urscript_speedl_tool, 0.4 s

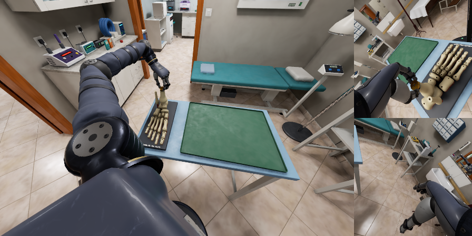R 571 307 -248, 0 100 0, 87 0 49, 96, tips 15 -12 123, 21 106 124, 4 106 125, -13 107 122, -28 104 102. L -91 403 618, 0 100 0, -84 0 54, 21, tips 15 -30 124, 24 -66 125, 6 -65 125, -10 -43 56, -22 -42 51. Base. Head 51 48. Camera 593, 0 74 67, 100 0 0

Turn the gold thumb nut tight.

speedl(in_tool([0.000, 0.000, 0.000, 0.00, 0.00, 0.00]), a=5) # right
rq_move(0) # right
set_thumb([0.000, 0.000, 0.000]) # right
set_index([0.000, 0.000, 0.000]) # right
set_middle([0.000, 0.000, 0.000]) # right
set_ring([0.000, 0.000, 0.000]) # right
set_little([0.000, 0.000, 0.000]) # right
speedl(in_tool([-0.001, -0.002, 0.001, 0.01, 0.00, 1.60]), a=5) # left
rq_move(238) # left
set_thumb([0.000, 0.000, 0.000]) # left
set_index([0.000, 0.000, 0.000]) # left
set_middle([0.000, 0.000, 0.000]) # left
set_ring([0.000, 0.000, 0.000]) # left
set_little([0.000, 0.000, 0.000]) # left
set_base([0.000, 0.000, 0.000])
set_head([0.00, 0.00])
